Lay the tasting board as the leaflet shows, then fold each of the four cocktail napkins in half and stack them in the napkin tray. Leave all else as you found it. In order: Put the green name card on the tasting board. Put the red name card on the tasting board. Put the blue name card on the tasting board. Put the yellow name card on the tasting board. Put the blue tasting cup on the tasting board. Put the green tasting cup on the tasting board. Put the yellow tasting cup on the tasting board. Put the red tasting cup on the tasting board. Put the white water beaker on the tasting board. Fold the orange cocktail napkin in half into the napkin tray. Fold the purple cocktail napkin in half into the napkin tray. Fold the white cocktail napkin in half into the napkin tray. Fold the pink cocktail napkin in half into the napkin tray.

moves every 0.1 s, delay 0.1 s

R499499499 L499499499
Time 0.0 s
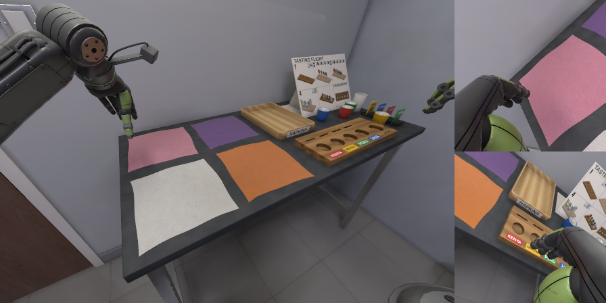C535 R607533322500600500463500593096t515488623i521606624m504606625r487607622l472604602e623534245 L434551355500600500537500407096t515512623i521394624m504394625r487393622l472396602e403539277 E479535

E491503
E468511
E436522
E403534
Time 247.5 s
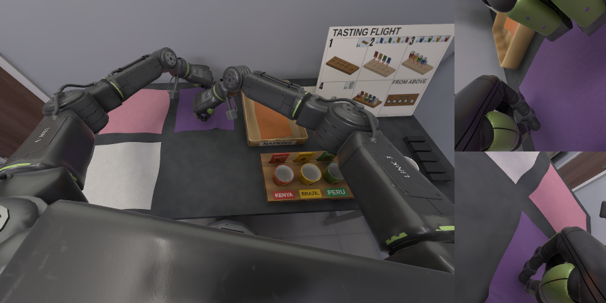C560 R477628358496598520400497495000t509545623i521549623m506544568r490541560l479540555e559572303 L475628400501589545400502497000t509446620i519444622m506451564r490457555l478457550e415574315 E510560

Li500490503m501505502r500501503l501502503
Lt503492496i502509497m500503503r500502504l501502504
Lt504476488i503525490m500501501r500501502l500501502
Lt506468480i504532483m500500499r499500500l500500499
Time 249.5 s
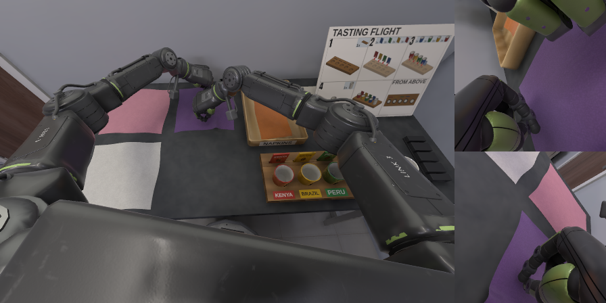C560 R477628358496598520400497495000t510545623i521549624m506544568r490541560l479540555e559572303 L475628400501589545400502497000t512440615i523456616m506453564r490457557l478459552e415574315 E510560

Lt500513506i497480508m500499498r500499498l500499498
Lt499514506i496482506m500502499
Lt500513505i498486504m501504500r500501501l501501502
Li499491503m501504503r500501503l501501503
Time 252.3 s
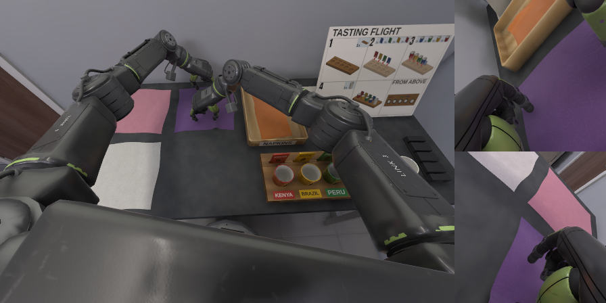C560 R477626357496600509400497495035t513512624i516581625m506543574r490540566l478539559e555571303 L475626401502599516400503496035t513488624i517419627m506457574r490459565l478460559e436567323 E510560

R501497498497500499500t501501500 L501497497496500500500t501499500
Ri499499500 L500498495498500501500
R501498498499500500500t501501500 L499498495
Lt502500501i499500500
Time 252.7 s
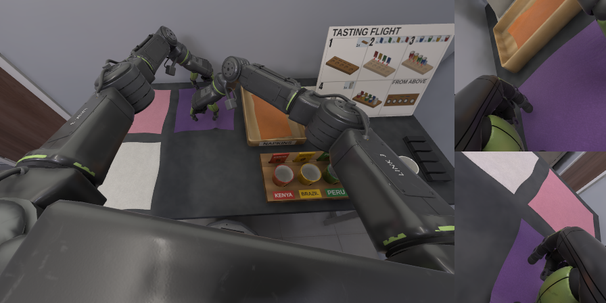C560 R477626357497600505400498495034t514513625i515580625m506543574r490540566l478539559e553570303 L475626400502599512400503496034t514487624i516419626m506457574r490459566l479460559e444564324 E510560

L500498496500499500500t501500501
hold
Ll500501500
hold
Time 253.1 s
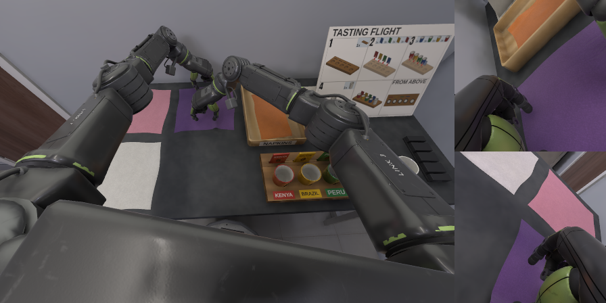C560 R477626357497600505400497495034t515513625i515580625m506543574r490540566l478539559e553570303 L475626400502599512400503495034t515487625i515419626m506457574r490459566l479461559e443565324 E510560

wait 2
Lt500503500i500497500m500500504r500501501
Lt500510501i502488501m499497521r500503512l501501504
Lt500519500i504480500m498475543r498492538l501499526
Lt500521498i505481498m498451544r497460553l497476546
Lt500515497i504488497m499443527r496435541l491441539
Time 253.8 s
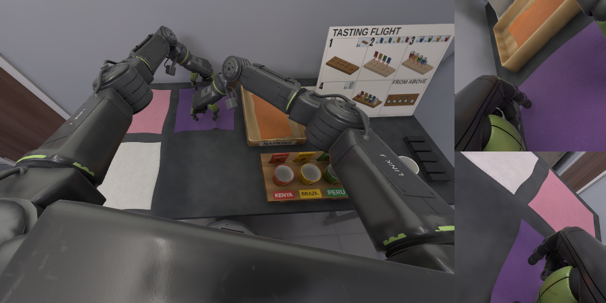C560 R477626357497600505400497495034t515513625i515580625m506543574r490540566l478539559e553570303 L475626400502599512400503495063t515501625i518402626m505445609r490459593l480464576e443565324 E510560

Lm500461508r498450518l492440517
Lm500481500r501474501l496459496
Lr501488498l500486495
Ll501494497
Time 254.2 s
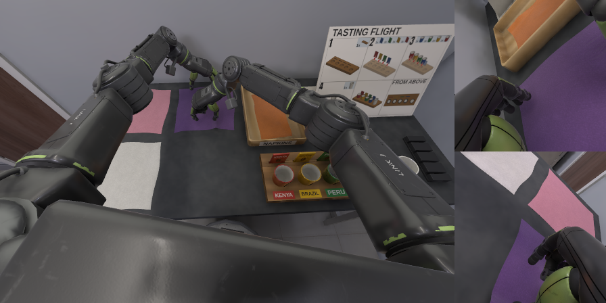C560 R477626357497600505400497495034t515513625i515580625m506543574r490540566l478539559e553570303 L475626400502599512400503495096t515512623i521399626m504395625r487401623l471400604e443565324 E510560

Rt500499500i500501500
Rt500494501i501508501m500501511r500499505l501500501 Lr500498499l500498499
Rt500485501i503517501m498514535r499501525l501498514
Rt501479499i505519500m498537547r497527550l499510538
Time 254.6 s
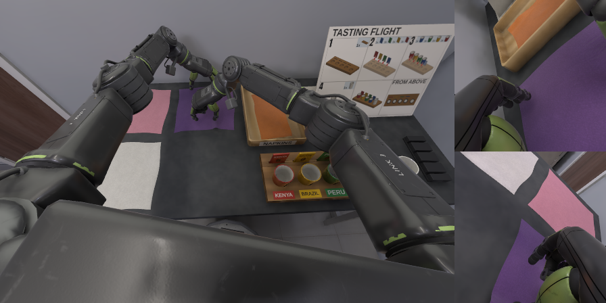C560 R477626357497600505400497495040t514510625i516585626m506543581r490539569l479538560e553570303 L475626400502599512400503495096t515512623i521399626m504394625r487394622l472396602e443565324 E510560

Rt501481498i505516498m498557537r497559549l493542546
Ri503509498m500542517r499559529l492562529
Rm500524502r500541505l495551506
Rm500512499r500518498l499528493
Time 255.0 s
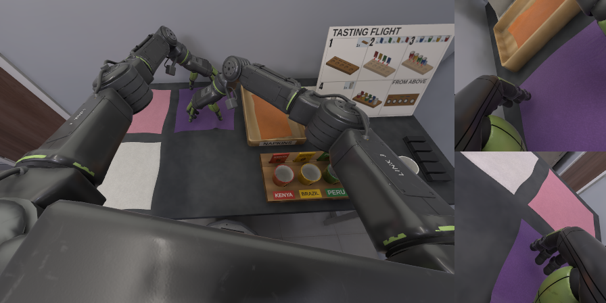C560 R477626357497600505400497495096t515489623i521604625m504597627r488595624l472587609e553570303 L475626400502599512400503495096t515512623i521399626m504394625r487393621l472396602e443565324 E510560

Rl500511495
Rt499511502i500495501m500497500r500496499l500497502 Lt500489502i500502500m500508501r500508500l500505503
R501500498i500495501m500490500r500489500l500496502 L501499496i500502500m500511501r500511500l500508504
Rr500495500l500498501 Lm500505500r500505500
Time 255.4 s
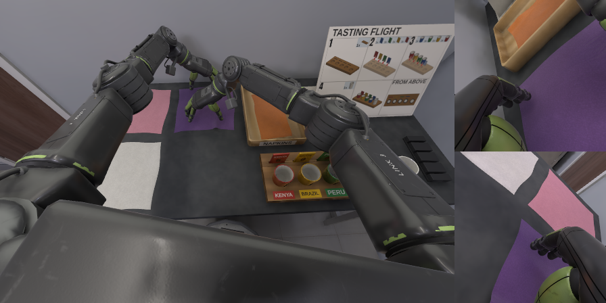C560 R477626357497600505400497495093t515493624i521600626m504602626r487602622l472600605e553570303 L475626400502599512400503495092t515507624i520402627m504398625r487398621l472398604e443565324 E510560

R501501498t500503500m500496500r500496500l500499501 L501500496m500504499r500504500l500503501
R501502499r500498500 L501501495i501496498m500502500l500501501
R501503499l500498501 L501502495i501496498
R500502498t500504501i500505499m500498500l500499501 L500502495t501495500i500494498
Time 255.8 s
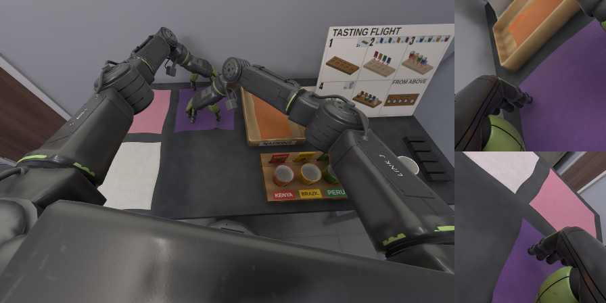C560 R477627357497600505400497495081t515499625i521595627m504595626r488596622l472597606e553571303 L475627400502599512400503495082t515501625i521405627m504404625r487404621l472403606e443565324 E510560

R500502498t501517501i500499500m500495499 Lt501481501i500502500m500505500
R501502498t500499500i500503499m500500499 Lt500501500i500496498m500501500
Rm500502500 Li500495498
Ri501506498 Lm500498500
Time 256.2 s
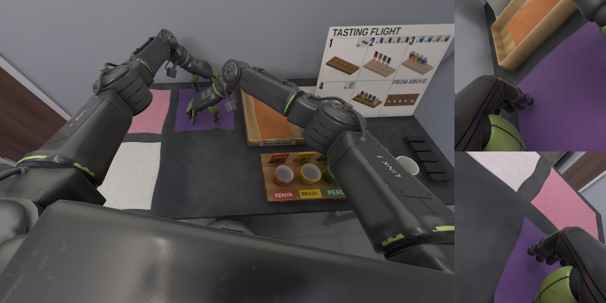C560 R477628356497600505400497495073t515506625i520594628m504593625r488596622l472596606e553572303 L475628400502599512400503495072t515494626i521407628m504407626r487404621l472404607e443566323 E510560

hold
hold
Rt500501500i500507498 Lt500499500i500494498
Rt501516501i499500500m500495500 Lt501483501i500501500m500505500
